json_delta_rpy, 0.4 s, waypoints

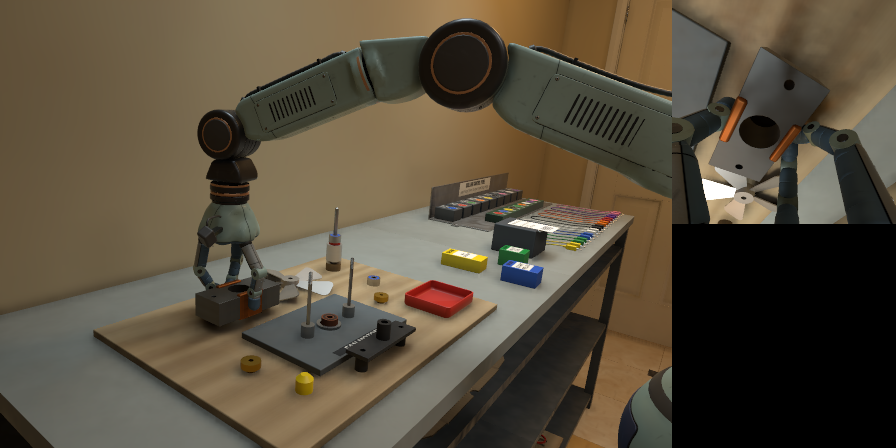R 629 206 49, 0 0 -100, 100 0 0, 39, tips 0 -58 146, 5 10 142, -6 10 142. Base. Camera 44 697 353, 59 -77 -24, -78 -62 7

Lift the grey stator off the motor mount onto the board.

{"arm": {"position": {"x": -1.4, "y": -0.5, "z": -11.9}, "rotation": {"roll": 0.1, "pitch": 0.3, "yaw": 0.0}, "grip": 0.23, "thumb": {"thumb_x": 0.0, "thumb_y": -0.8, "thumb_z": -0.1}, "index": {"index_x": 0.5, "index_y": 0.3, "index_z": -0.1}, "middle": {"middle_x": -0.5, "middle_y": 0.3, "middle_z": -0.1}}}
